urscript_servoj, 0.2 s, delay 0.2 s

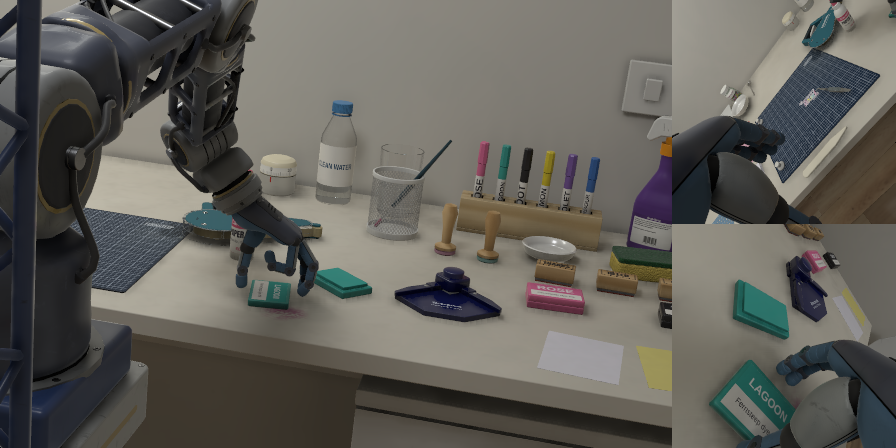R joints 6 75 20 61 111 -62 -58, 843 -202 22, -1 0 -100, 18 -98 0, 65, tips 12 1 105, 20 78 106, 5 78 105, -9 34 56. L joints 47 13 42 141 -154 8 145, 590 162 233, 0 0 -100, -100 0 0, 81, tips 13 10 103, 18 -89 104, 3 -89 105, -11 -90 102. Torso joints 545. Camera -486 -483 531, 94 15 -30, 19 -98 10
servoj([0.1118, 1.3023, 0.3552, 1.0611, 1.9353, -1.0842, -1.0116]) # right
rq_move(51) # right
set_thumb([0.012, 0.001, 0.105]) # right
set_index([0.020, 0.078, 0.106]) # right
set_middle([0.005, 0.078, 0.105]) # right
set_ring([-0.009, 0.034, 0.056]) # right
servoj([0.8188, 0.2240, 0.7382, 2.4648, -2.6906, 0.1482, 2.5301]) # left
rq_move(0) # left
set_thumb([0.013, 0.010, 0.103]) # left
set_index([0.018, -0.089, 0.104]) # left
set_middle([0.003, -0.089, 0.105]) # left
set_ring([-0.011, -0.090, 0.102]) # left
set_torso([0.545])

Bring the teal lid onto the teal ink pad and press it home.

servoj([0.1069, 1.3316, 0.3515, 1.0393, 1.9276, -1.0760, -1.0044]) # right
rq_move(50) # right
set_thumb([0.013, 0.000, 0.105]) # right
servoj([0.8178, 0.2242, 0.7374, 2.4645, -2.6901, 0.1481, 2.5296]) # left
